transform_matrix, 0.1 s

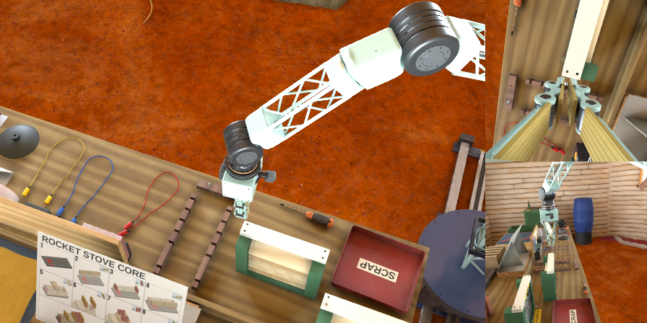R 842 533 294, 1 0 -100, -11 99 0, 7. Base. Camera 539 1312 1822, 20 -51 -84, -93 -36 0
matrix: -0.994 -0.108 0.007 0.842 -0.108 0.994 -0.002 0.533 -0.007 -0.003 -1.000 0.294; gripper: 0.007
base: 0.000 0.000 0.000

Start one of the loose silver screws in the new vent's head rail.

matrix: -0.954 -0.300 -0.004 0.828 -0.300 0.954 0.004 0.553 0.002 0.005 -1.000 0.273; gripper: 0.000
